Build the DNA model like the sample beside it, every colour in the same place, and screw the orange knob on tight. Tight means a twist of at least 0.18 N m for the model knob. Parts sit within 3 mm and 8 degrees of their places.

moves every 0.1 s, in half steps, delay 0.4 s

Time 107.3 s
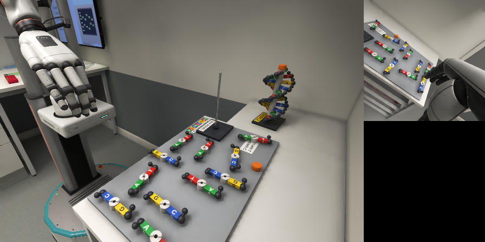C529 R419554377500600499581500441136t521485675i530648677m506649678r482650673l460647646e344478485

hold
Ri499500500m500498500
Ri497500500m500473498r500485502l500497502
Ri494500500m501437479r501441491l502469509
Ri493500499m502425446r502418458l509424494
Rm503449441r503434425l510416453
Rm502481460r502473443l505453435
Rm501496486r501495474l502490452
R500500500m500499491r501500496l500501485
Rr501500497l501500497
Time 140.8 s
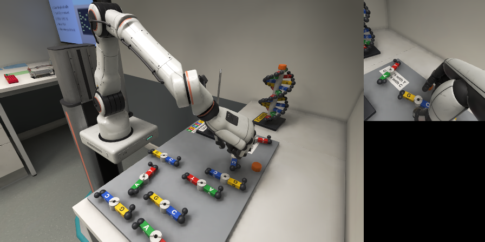C529 R543599378511593534595500469029t521532677i522601678m509562605r486557594l470555584e435502430

hold
hold
R499498504
hold
hold
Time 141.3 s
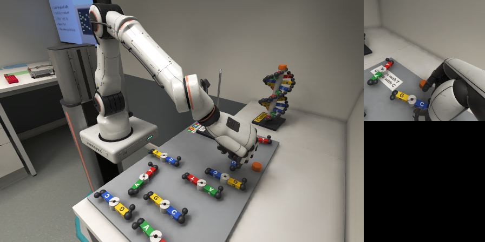C529 R543600374512593534594500465029t521532677i522601678m509562605r486557594l470555584e436503428

hold
R500514502t500505500i500496500
R503532503
R502540502t500505500i500496500
R500534502t500504500i500496500
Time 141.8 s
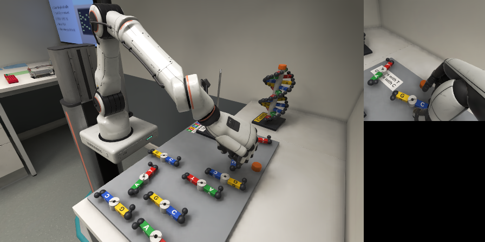C529 R543600375512593533594500465029t521532677i522601678m509562605r486557594l470555584e436503428

R498524500t500504500i500496500
R498516502t500504500i500496500
Rt499504500i499496500
Rt499504500i499495500
Rt500504500i500495500
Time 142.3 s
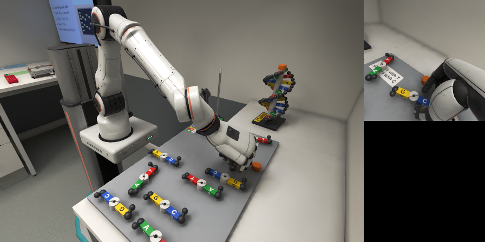C529 R544609375512593534594500465019t522539677i522596678m509562605r486557594l470555584e438504426

Rt500505500i501495500
Rt500505500i501495500
Rt500505500i500495500
Rt500505500i500495500
Rt500501499i500499499
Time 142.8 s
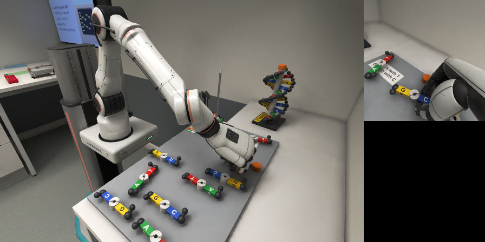C529 R544610375512593534594500465010t521544677i522589678m509562605r486557594l470555584e439505426

R498498500t500507498i501493498m500500499r500500499l500500499
R498492500t501514496i502487496m500499495r500500496l501500496
R498480500t501515495i502486495
R498458502t501509497i502491497m500500495r500500496l501501496
R497440505500498498500t501507498i501493498m500500495r500500496l501501496
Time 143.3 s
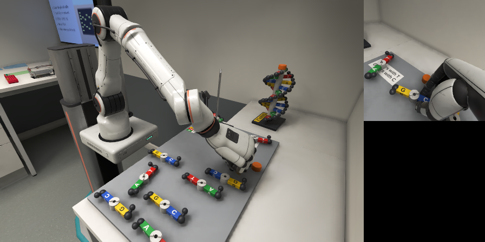C529 R544610375512593533594500465004t522548677i522585678m509562605r486557594l470555584e439505426

R487420522500486498500t501508498r500500496
R475406540500472500500t501510497i501491497m500500496r500501496l500501497
R468400552500464502500t501508498i501492498m500500496r500501496l500501497
R465400556502462502500t501510497i502490497m500500496r500501496l500501497
R467402556502460500500t501512497i502489497m500500496r499501497l500501497
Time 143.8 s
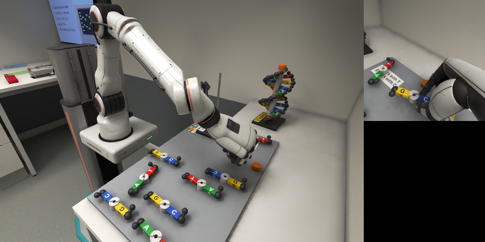C529 R544600376513593534594499467002t521549676i523584678m509562597r486557587l470556578e436503428

R471402557502460500500t501513496i502487496m500501497r499502498
R475402558503460503500t502515496i502485495m500502498r499502498l500501499
R478400561503460503500t502516495i502483494m500502498
R486400563504462501500r500502499
R494404566504462501500r500502499
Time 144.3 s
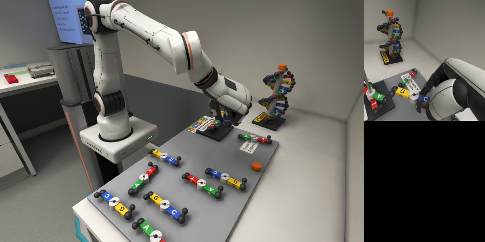C529 R535574390502594534600499499002t521550676i523584678m510562591r486558581l470558573e429500435

R503406570503464503500
R514410575503466503500
R528416580503468503500
R536426580504470501500
R533446565504478501500
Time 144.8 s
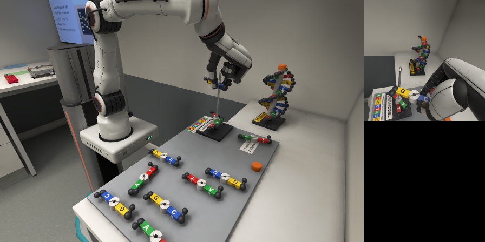C529 R532548407489594532594499533003t521550676i522584678m510564589r486561580l469559572e430500437

R525466546502486500500
R511482523
hold
R496498499
hold
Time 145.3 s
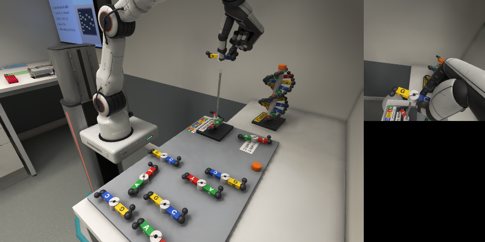C529 R539529425480594529583500555003t521550676i522584678m510564589r486561580l469559572e442503434

R498498500502500500500
hold
R497514497502500500500
R495538497506502499500
R495548497508504500500
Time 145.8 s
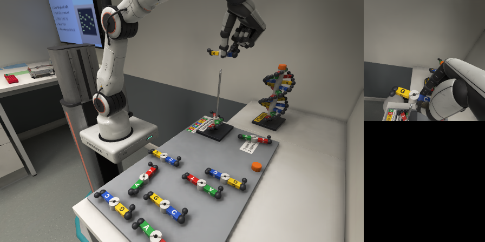C529 R540528427480593529583500556003t521550676i522584678m510564589r486561580l469559572e444504434

R494540499502504498500
R496526501
R495518503
R496514501t502511497i502489497
R498512500t501506498i501493498
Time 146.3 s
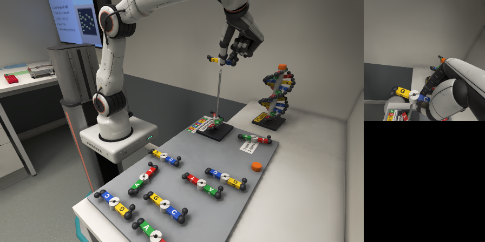C529 R540536427480592534583498555003t521550676i522584678m510564589r486561580l469559572e442503434

R498510500498500498500
hold
hold
hold
hold
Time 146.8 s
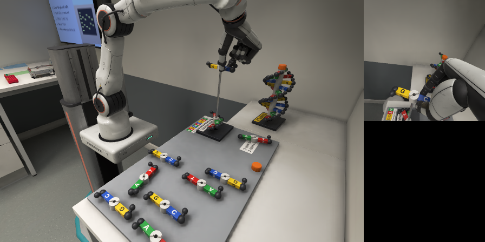C529 R540541427481592533584498555004t521549676i522584678m510564589r486561580l469559572e440502436

hold
R496498499
R495498497
hold
hold
hold
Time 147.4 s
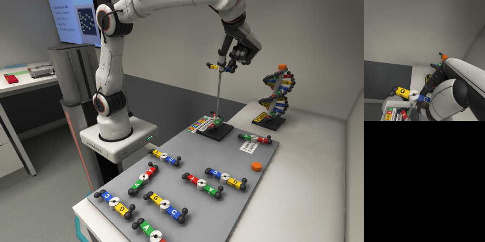C529 R540541427482593532584497555004t521549676i522584678m510564589r486561580l469559572e439502436

R498498500500496500500
R498500500500494500500
R498506500502496500500
R498510500
R496514499
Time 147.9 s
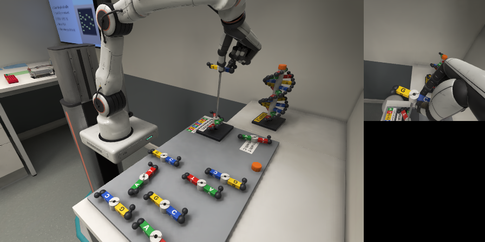C529 R540541427482593532583497555004t522549676i522584678m510564589r486561580l469559572e439502436

R496516499502500500500
R498522500503500503500
R498534498
R498552500502500500500
R496566499t499508498i501492497
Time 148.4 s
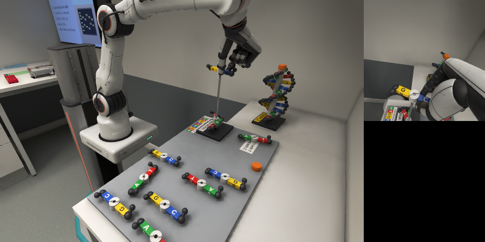C529 R540544427480592533582497557004t522549676i522584678m510564589r486561580l469559572e440503435

R496574499t500510498i502490497
R496574499t500511497i502488496
R498572500t500513496i502486495
R498570500t500514496i502485495
R496572499t501516495i503483494
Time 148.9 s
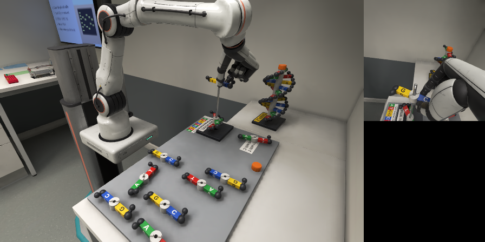C529 R540558427479591535582497557004t522549676i522584678m510564589r486561580l469559572e441503435

R496572499
R496572499
R498568500
R498550500502500500500
R498528498503500503500
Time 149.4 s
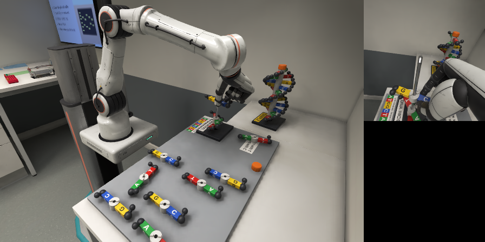C529 R540579427479591535582497557003t522550676i522584678m510564589r486561580l469559572e442503434

R497512497
R496506499t500510497i502488496
Rt499508497i501490497
Rt499506498i501493498
R498498500
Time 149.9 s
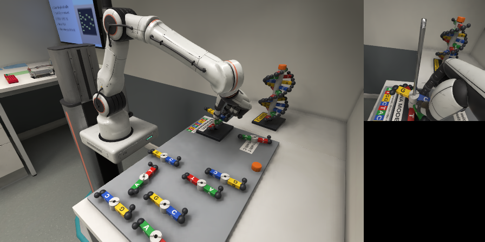C529 R540593427477590537582497557003t522550676i523584678m510564589r486561580l469559572e446506431

hold
Rt500505499i501494498
Rt500502500i500498500
Rt500499500i500501500
Ri500501500
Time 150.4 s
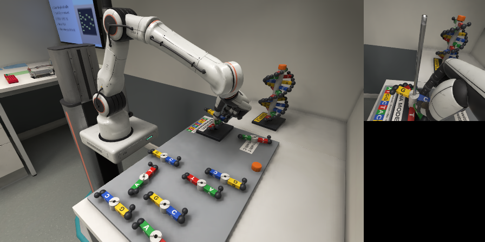C529 R540593427478590536582497557004t522549676i523584678m510564589r486561580l469559572e446506431

R498496500t500498500i500502500
R498488500t500498500
R496478499t500494500i499505500m500499502r500499502l500499502
R496464501t500489500i499511500m500500503r500500505
R497454497500504500500t500487500i499513500m499498509r500499506l501498507
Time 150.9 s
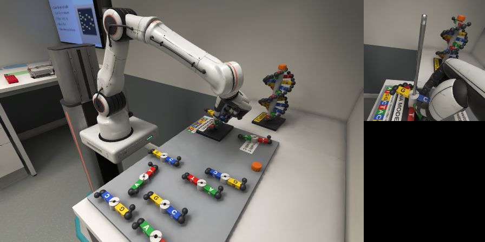C529 R540593427478590536582497557006t522548677i523586678m510564589r486561580l469559572e446506431

R489454483498524500500m499499506r500495506l501499505
R481460465496546499500m499499509r500496506
R473468455496556499500m500499508r500499507l501498504
R469476452496558499500m500500507l501498504
R466482448494558499500l501499504
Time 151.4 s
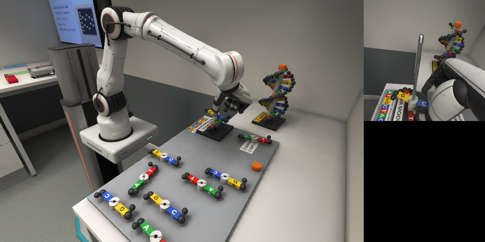C529 R540585426479591537584497554025t522535677i521599678m509562596r486560586l469557578e444505432

R463486445494558501500
R459490442494558501500m500500501
R456492441493556503500l500500501
R454494439493558503500
R453496436493558505500
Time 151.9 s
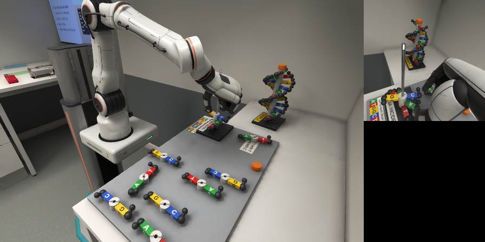C529 R534578414500592540600498505028t522532677i521602678m509562605r486557594l470555584e424498443

R449500434493558505500
R449504432493558505500
R449508432494556507500
R451510432494554507500
R453510434495550505500
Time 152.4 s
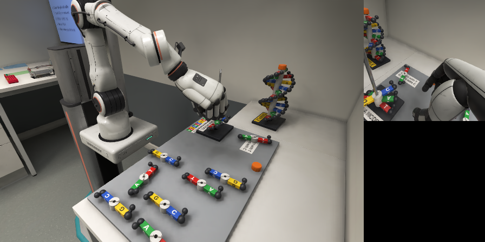C529 R523577397518593531588499452028t522532677i521602678m509562605r486557594l470555585e408497457

R454512437495548505500
R454516437496548507500
R456520437496550507500
R457522435496550507500
R455524435496550507500
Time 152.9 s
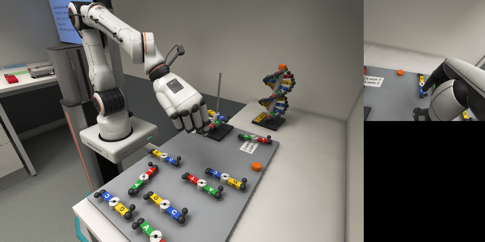C529 R510579378528594517553500415028t522532677i521602678m509562605r486557594l470555585e400499465

R452528430498554508500
R454530430498556508500
R456534431498558508500
R456538429498560508500
R462540432498558508500
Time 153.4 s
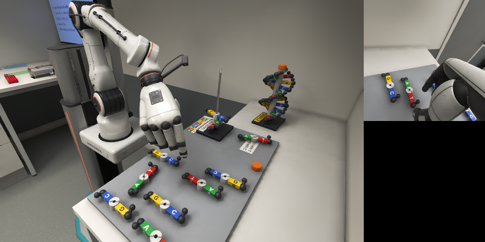C529 R497585361529596504509501400028t522532677i521602678m509562605r486557594l470555585e401499464

R465542437498556508500
R472538449498550508500
R480530463499538506500
R488518481497522503500
R495506493
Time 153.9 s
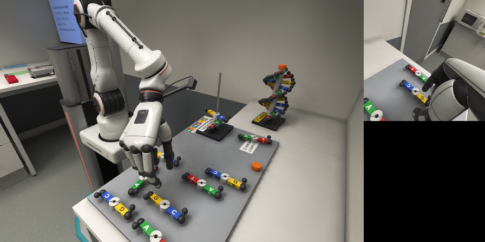C529 R485594342523597491456502410028t522532677i521602678m509562605r486557594l470555585e413497452

hold
hold
hold
hold
R500500502
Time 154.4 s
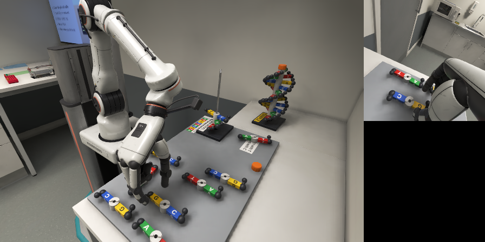C529 R481600334518597485436500423028t522532677i521602678m509562605r486557594l470555585e422498442

hold
R500500502
hold
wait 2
R503516503502500500500t500505500i500494500
R505534503
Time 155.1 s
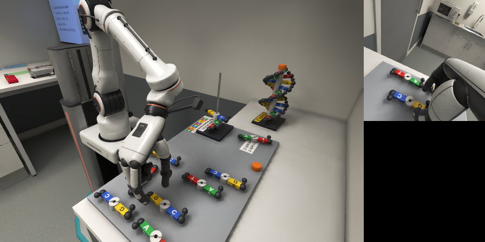C529 R481600335517597485437499423028t522532677i521602678m509562605r486557594l470555585e422498442

R503540503i500493500
R500534502t500504500i500493499
R500524502t499504500i500493499
R500516500t499504500i500494500
R498506500t500504500
Rt500504500i500496500
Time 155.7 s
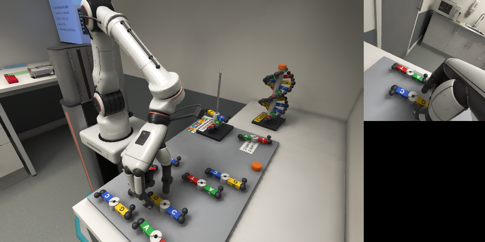C529 R482607335517598486436500423020t522537677i522595679m509562605r486557594l470555585e425498440

Rt500504500i500494500
Rt500504500
Rt500504500i501494500
Rt500505500i501494500
Rt500505499i501493498m500500499r500500499l500500499
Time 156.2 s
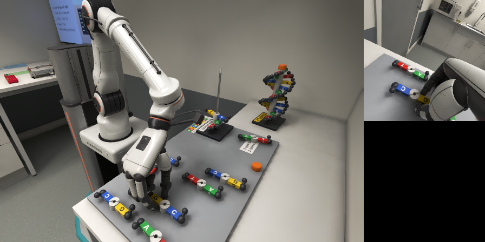C529 R482610335517597486437500423009t522544677i522586678m509562605r486557594l470555585e426499438

R500500502t501512496i502488495m500500495r500500496l501501496
Rt502518494i503483493
R500492500m500500495r500500496l501501496
R498480500t502518495i503483494m500500496r500500496l501501496
R498460500m500500496r500500496
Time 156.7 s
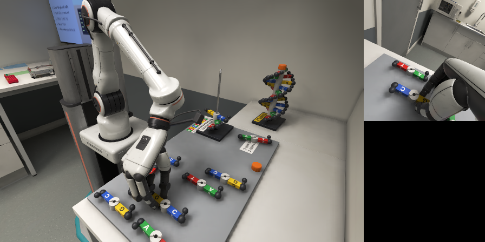C529 R482610335517597486437500423004t521546677i523581679m509562605r486557593l470555584e426499438

R501442506m500500496r500501496l500501497
R518428541500498500500m500500496r500501496l500501497
R534426577500494500500m500500496r499501496l500501497
R542426597500492500500m500500496r499501496l500501497
R544430600502492500500m500501496
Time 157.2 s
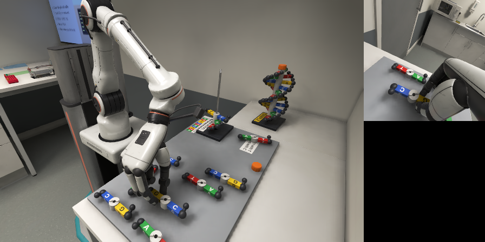C529 R482604335517597486437500423003t521548676i523581678m509562597r486557586l470557577e424498440

R544432600502492500500m500501497r500502498l500501498
R544432598502490498500
R544432598504490499500
R544430598504490501500
R546430598504488501500
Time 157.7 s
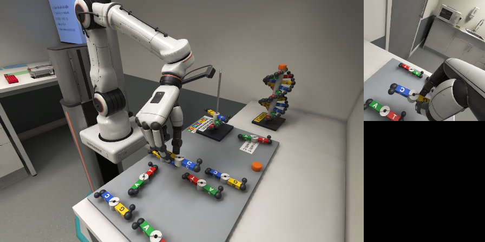C529 R492584357518597485440499420003t521548676i524581678m509563590r486559581l469559573e415497450

R546430598502488498500
R544430598502488498500
R544428598504488501500
R544428598504488501500
R543432595504488499500
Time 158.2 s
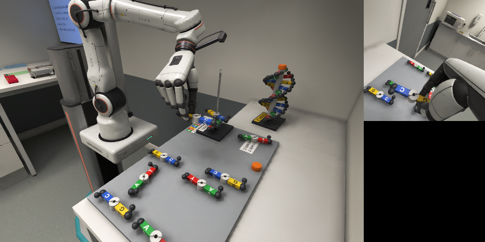C529 R505565383519597487448499415003t521548676i524581678m509563590r486560580l469560572e408497453

R542430597502488498500
R544430598502486500500
R544432598502486500500t503517495m500501499r499501499
R543434593502488498500
R534446577502490498500
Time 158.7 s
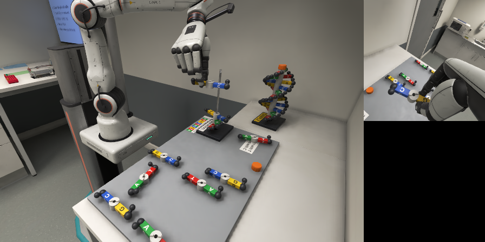C529 R517546409520597489457499410003t521548676i524581678m509563590r486560580l469560572e411497451

R523464552502492500500
R511482523
R505494507502498498500
hold
hold
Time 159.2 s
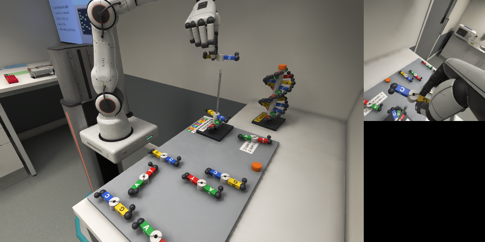C529 R529529433521597491466499406004t522548677i524581678m509564589r485561579l469560572e424497453

hold
hold
R497498497
R495498495t504518494i502483494
hold
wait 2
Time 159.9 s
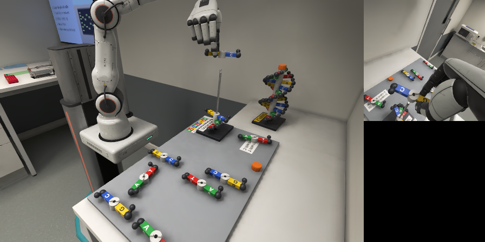C529 R530528435521597492467500406004t522548677i524581678m509564589r485561579l469560572e426498454

R500520500499496504500
R502542500499492506500
R502544500501494506500
R498532500501498504500
R498522498t502517495
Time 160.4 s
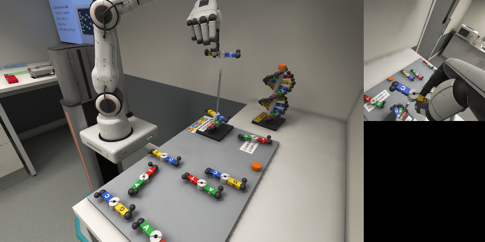C529 R530528434521597492467500406004t523548676i523581678m509564589r485561579l469560572e425498454

R498516498
R497512497
R496512499502500500500
hold
R498500498500500500500
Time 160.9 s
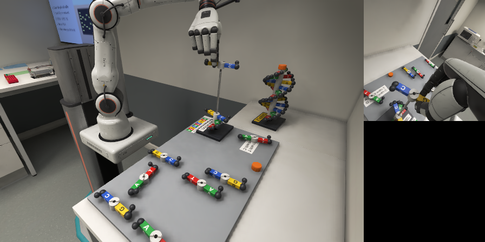C529 R530538435517598493471498404004t523548676i523581678m509564589r485561579l469560572e425498454

hold
hold
R496500499500498500500
R496502499
R496506499498498500500
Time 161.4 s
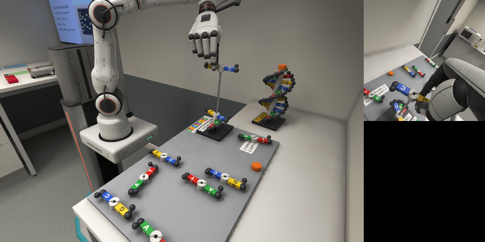C529 R530540435517598493471499404004t523548676i523581678m509564589r485561579l469560572e425498453

R498512500
R496514499500500498500
R496516499
R497522497499500496500
R496534499499500496500
R496546499
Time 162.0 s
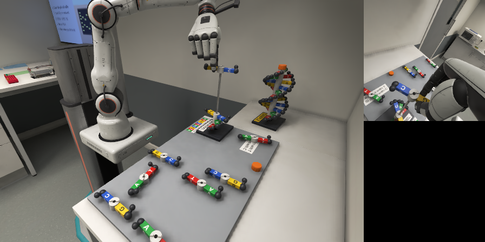C529 R530542435517598493472498404004t523548676i523581678m509564589r485561579l469560572e424497453

R497558497t501517495i503482494
R497564497
R497562497
R498562500
R498562500
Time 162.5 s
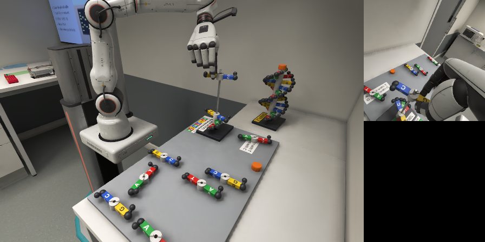C529 R530551435519598492472498404004t523548676i523581678m509564589r485561579l469560572e421497453

R496562499
R497564497
R497564497
R496558499
R496542499499500496500
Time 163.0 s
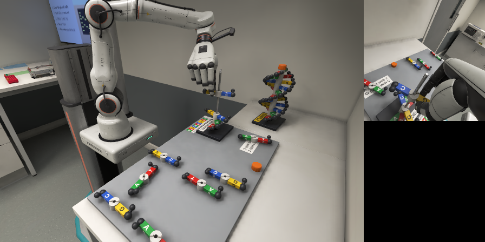C529 R530568435519598492472498404004t523548676i523581679m509564589r485561579l469560572e422497453

R496526499
R496512499498500498500
R498506500
R498502500
hold
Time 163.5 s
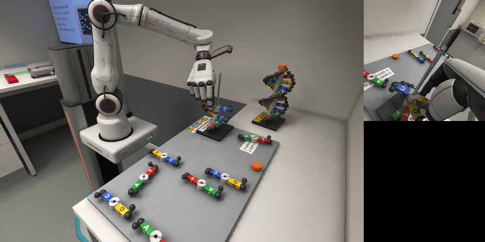C529 R530585435520598492472498404004t522548676i523581678m509564589r485561579l469560572e424497453

hold
R497500497t501509498i501491497
Rt499500500i500499500
Rt500499500i500501500
R498496500t500499500i500502500
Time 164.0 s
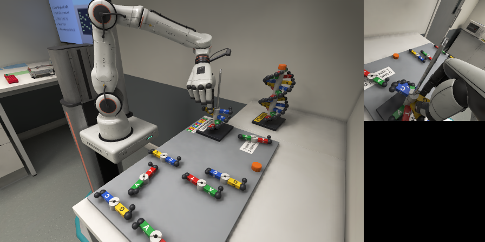C529 R530587435521597491472497404004t522548676i523581679m509564589r485561579l469560572e424498454

R498488500t500499500i500502500
R498478500t500498500i500502500
R498464498t500492499i499510499m500498506r500498505l501498505
R495452493t499487500i498514499m500499505l500498505
R473448463502502498500t499488500i498514500m500498510r501496506l501497508
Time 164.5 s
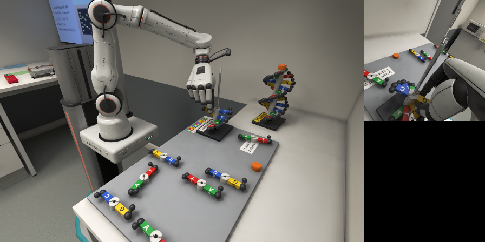C529 R530587435521597491472497404007t522545677i523584679m509564589r485561579l469560572e424498454

R454452429502506498500t499494500i499508500m500500506r500499507l500499505
R459474399500510500500m499501506l500501504
R478498385500514500500m500500503r500501505l501500502
R497518381500516500500m500500503r500500503l501500502
R506528380498518502500m500500503r500500503
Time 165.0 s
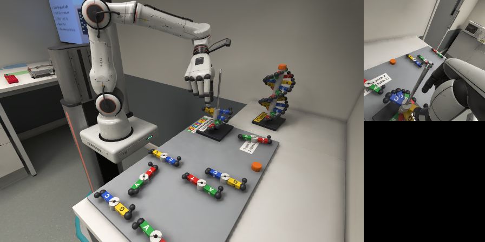C529 R526576430522597492471498404027t521532677i521599678m509562598r486557586l469556579e419497452

R511538384498518502500m500500503l501499502
R515544385498516500500m500500503r500500501
R517550387498516500500
R515556393498518500500
R515562395498518498500
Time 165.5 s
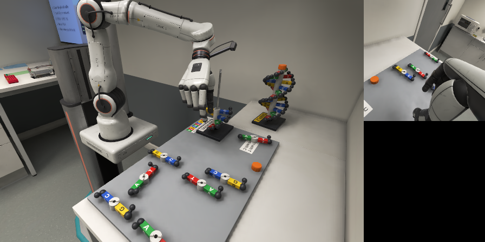C529 R523578399520598491458500409029t521531676i521602678m509562603r486558593l469557583e417497451

R514564401498514498500
R507554422496512499500
R501540447496508499500
R499520475
R499508494498502498500
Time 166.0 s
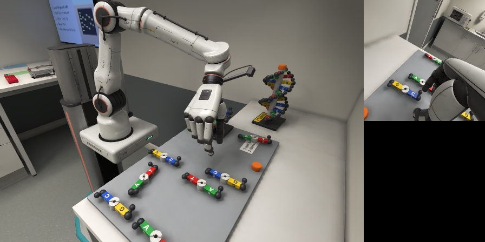C529 R526593370518598489445501416029t521531676i521602678m509562605r486557594l470556584e435500444

hold
hold
hold
hold
R498498502
